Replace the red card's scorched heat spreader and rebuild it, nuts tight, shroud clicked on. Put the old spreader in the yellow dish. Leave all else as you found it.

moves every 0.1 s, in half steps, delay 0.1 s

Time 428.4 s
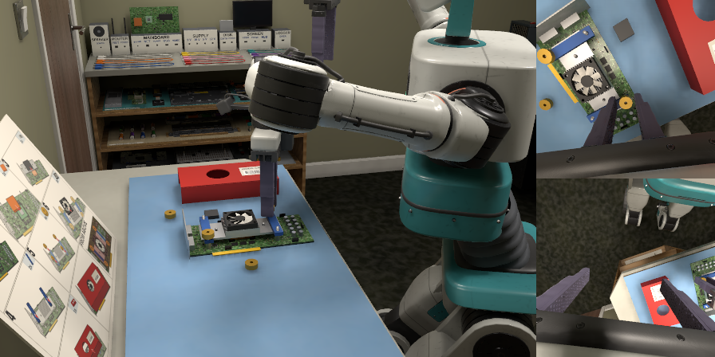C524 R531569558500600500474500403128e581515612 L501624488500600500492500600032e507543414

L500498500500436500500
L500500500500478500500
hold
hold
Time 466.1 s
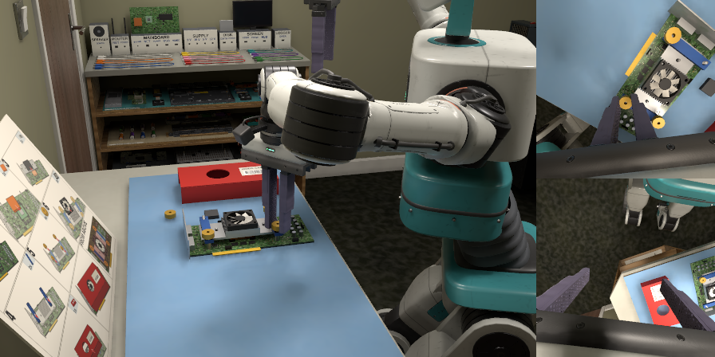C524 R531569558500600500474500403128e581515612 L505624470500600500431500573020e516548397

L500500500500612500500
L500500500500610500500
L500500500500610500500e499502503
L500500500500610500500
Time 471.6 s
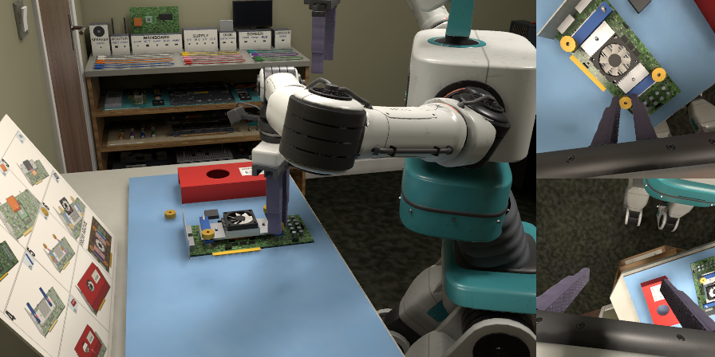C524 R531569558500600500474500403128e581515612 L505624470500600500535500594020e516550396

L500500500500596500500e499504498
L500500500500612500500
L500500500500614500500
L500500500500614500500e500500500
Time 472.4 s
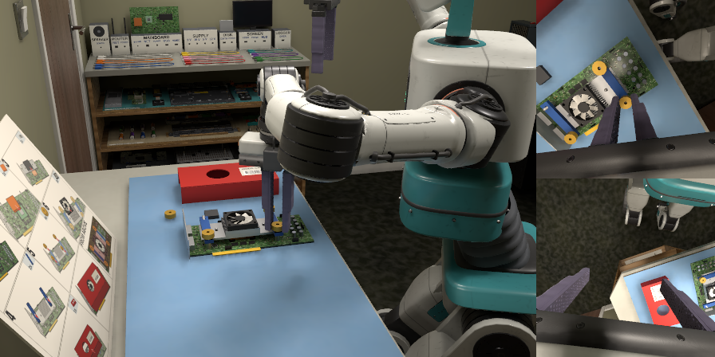C524 R531569558500600500474500403128e581515612 L505624470500600500590500456020e515553396

L500502500500614500500
L500504500500614500500
L500506500500614500500
L500506500500614500500e499508498
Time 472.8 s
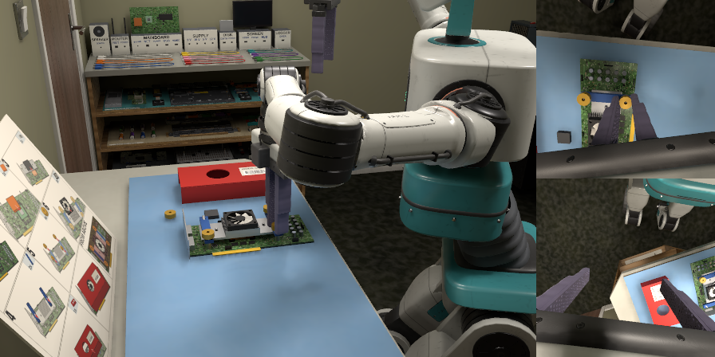C524 R531569558500600500474500403128e581515612 L505624470500600500524500403020e515555396

L500508500500614500500
L500510500500614500500e500504500
L500510500500614500500e500504500
L500512500500616500500e499508498
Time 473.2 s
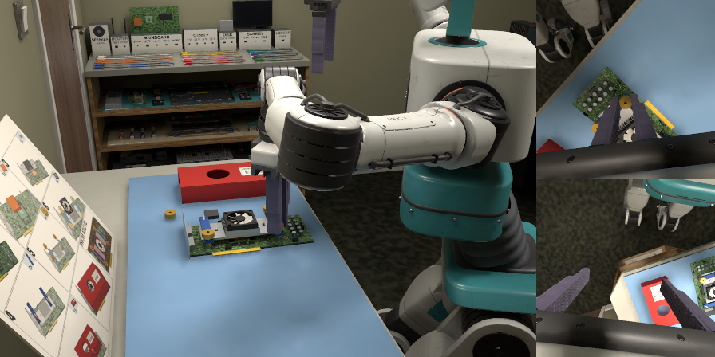C524 R531569558500600500474500403128e581515612 L505624470500600500441500419020e515555396

L500512500500608500500e498510501
L500512500500568500500
hold
hold
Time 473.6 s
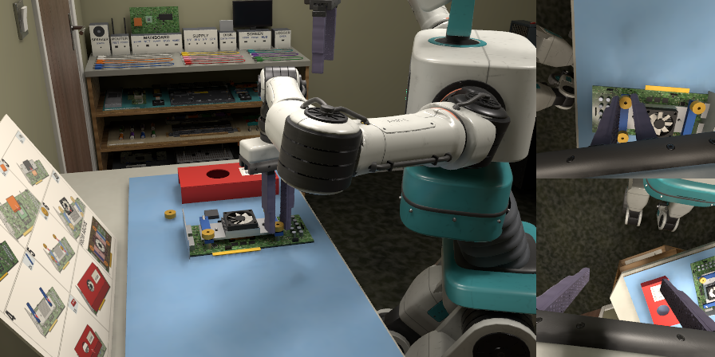C524 R531569558500600500474500403128e581515612 L505624470500600500410500457020e515556396

hold
L500506500
L500500500500504500512
hold
hold
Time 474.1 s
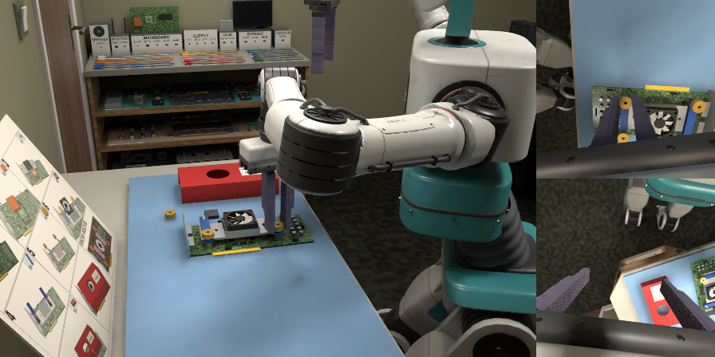C524 R531569558500600500474500403128e581515612 L505624470500600500409500458029e515556396

hold
hold
L500494500
L500488500
L500480500
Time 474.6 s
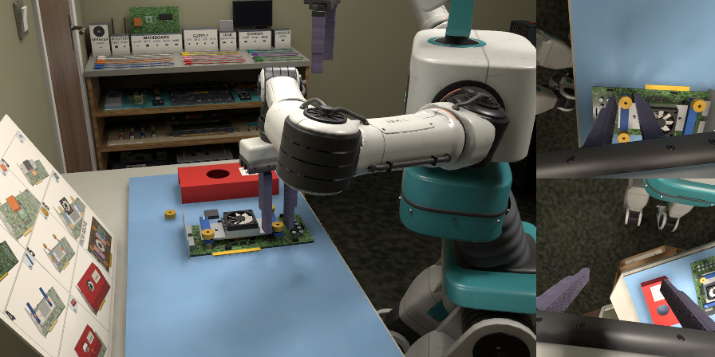C524 R531569558500600500474500403128e581515612 L505624470500600500409500459032e515556396

L498476501500496500500
L491474504499484498500
L482476509499468498500
L467486515500444500500
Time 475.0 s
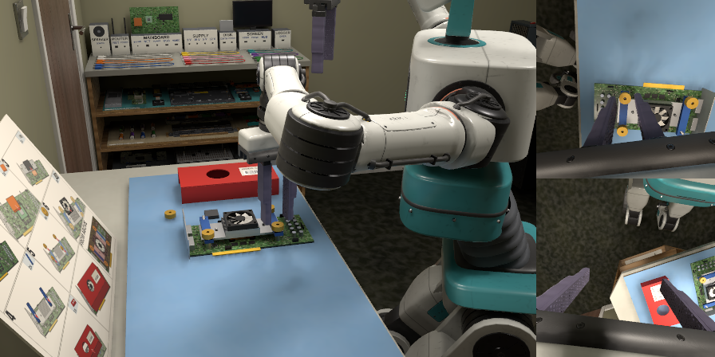C524 R531569558500600500474500403128e581515612 L503618471500600500413500451032e514554397

L456496519500420500500e486486525
L448502522500406500500e484484530
L445502525500400500500
L443500526500398500500
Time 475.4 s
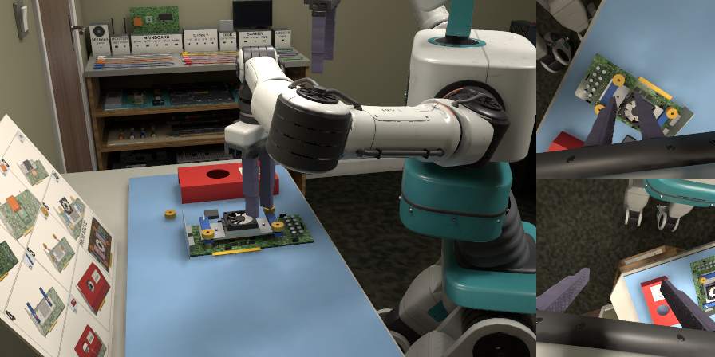C524 R531569558500600500474500403128e581515612 L493617475500600500458500409032e510551403

L443500524501398502500
L443500524501398502500e484488536
L443500526500398500500e483488541
L442500527501396502500e485488540
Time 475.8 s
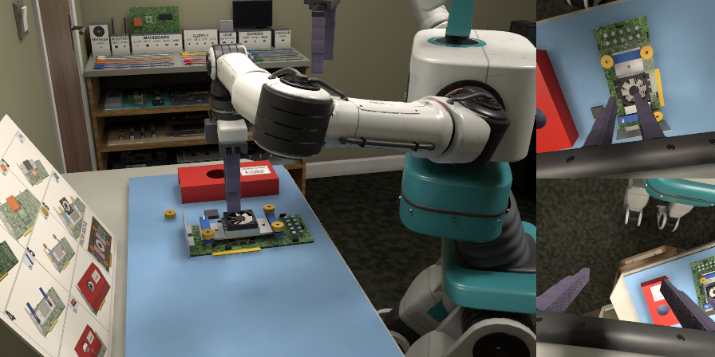C524 R531569558500600500474500403128e581515612 L481617481501600500534500406032e506549412

L442500527501396502500
L443500524501398502500
L445502523500398500500
L443500526500398500500
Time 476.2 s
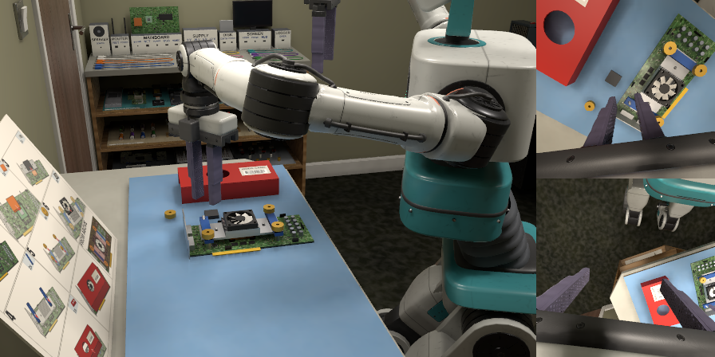C524 R531569558500600500474500403128e581515612 L468617486501600500591499459032e503548422

L443500526499398503500
L447500523499404503500
L452502520501414502500e494494545
L463512516501434502500
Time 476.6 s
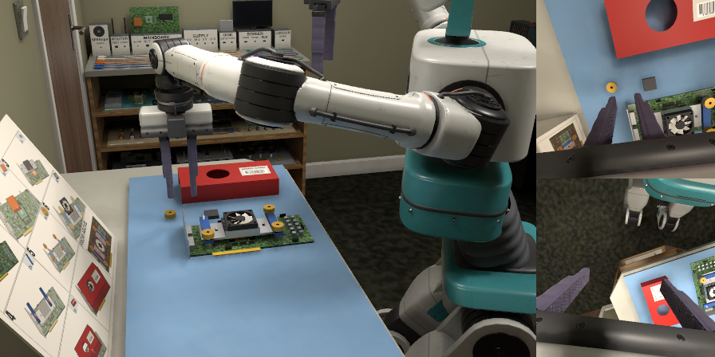C524 R531569558500600500474500403128e581515612 L456617492501600500595499532032e500548433

L475518512499456503500
L488514507501478502500
L496504501
hold
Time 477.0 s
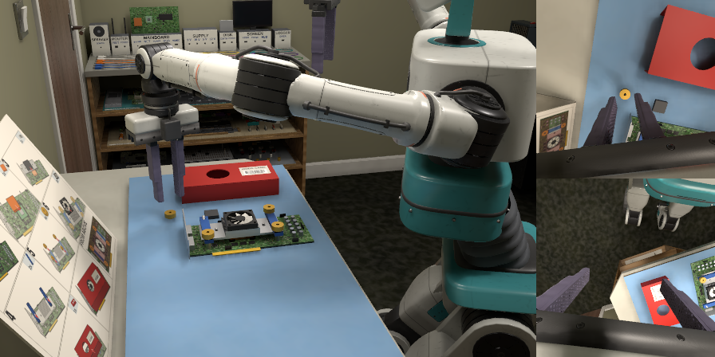C524 R531569558500600500474500403128e581515612 L451620494500600500582500558032e500549437

hold
L500522500
L499544498
L499546498
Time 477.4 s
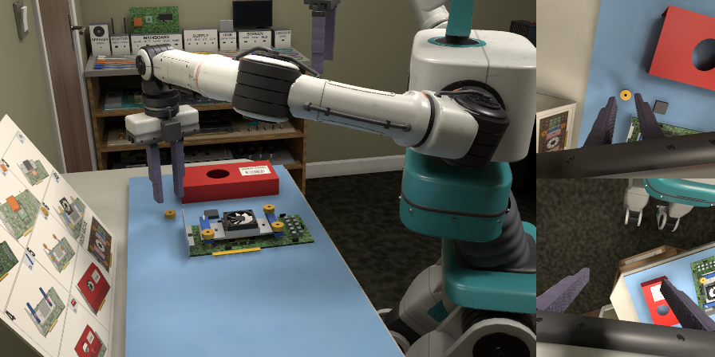C524 R531569558500600500474500403128e581515612 L451623494500600500582500557032e499551436

L500534500
L503524501
L502516499500500500480
hold
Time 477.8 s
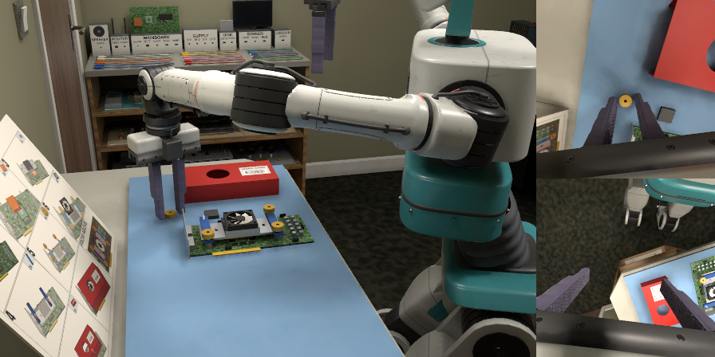C524 R531569558500600500474500403128e581515612 L451630494500600500582500557032e499554436

hold
L498500501
hold
hold
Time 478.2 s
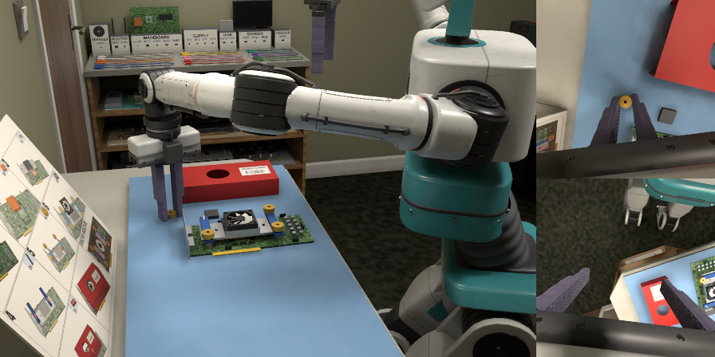C524 R531569558500600500474500403128e581515612 L451631493500600500582500557020e499554436

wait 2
L500494500
L500484500
L500472500
L500464500
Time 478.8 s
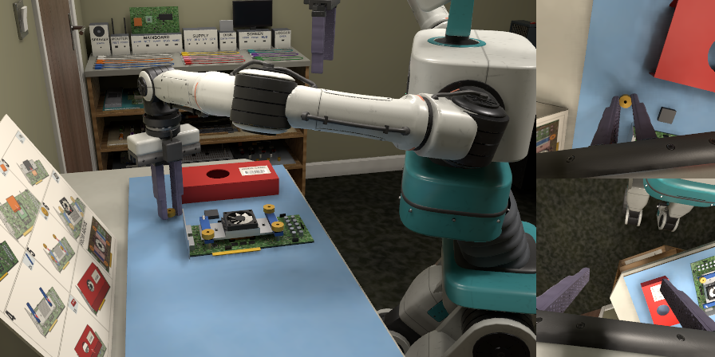C524 R531569558500600500474500403128e581515612 L451628493500600500582500557020e499553436

L500456500
L502454499500498500500
L506462498500486500500
L509474495499468498500
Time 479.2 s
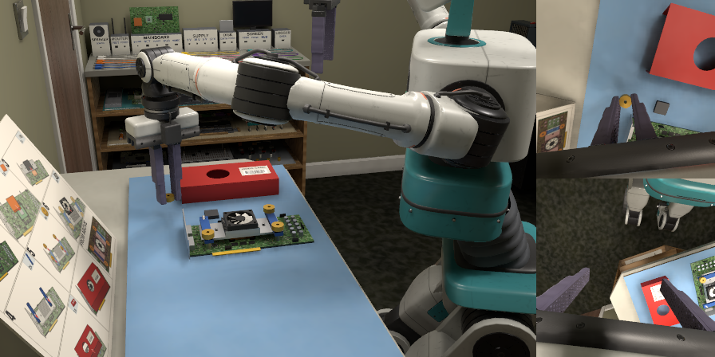C524 R531569558500600500474500403128e581515612 L451619493500600500581500559020e500548435

L514486491499442498500
L520496486500422500500
L524498484500408500500e510480475
L526498484500400500500e510478477
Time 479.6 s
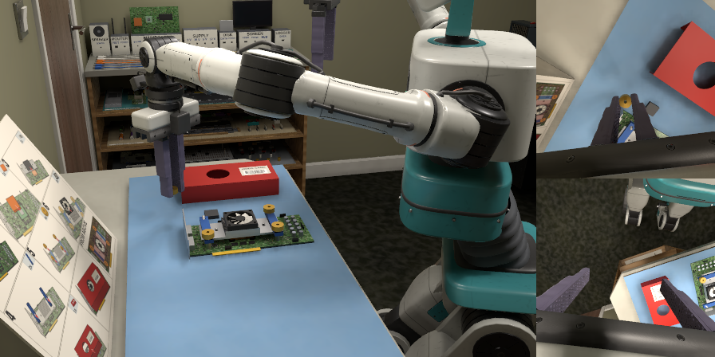C524 R531569558500600500474500403128e581515612 L455616491500600500544500590020e502545431

L526500484499398498500e510480477
L526500484499398498500
L526500484500396500500
L526500484500396500500
